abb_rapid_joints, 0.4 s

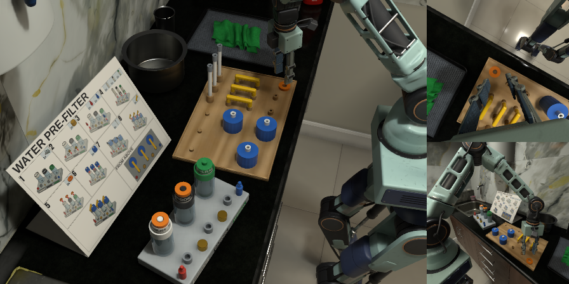R joints -1 39 -50 114 34 44 77, 354 -293 85, -8 -7 -99, -59 81 -1, 45. Torso joints 405. Base. Camera 370 883 1082, 11 -65 -75, -98 -17 0
MoveAbsJ [-1.5,39.2,-50.1,114.1,33.8,44.4,76.5], vmax, fine, tool0;
g_MoveTo 44.9;
Set_torso [405.1];
Set_base [0.0,0.0,0.0];

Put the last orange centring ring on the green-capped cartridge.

MoveAbsJ [6.8,39.8,-46.1,114.4,41.2,43.4,73.6], vmax, fine, tool0;
Set_base [0.0,0.1,0.0];
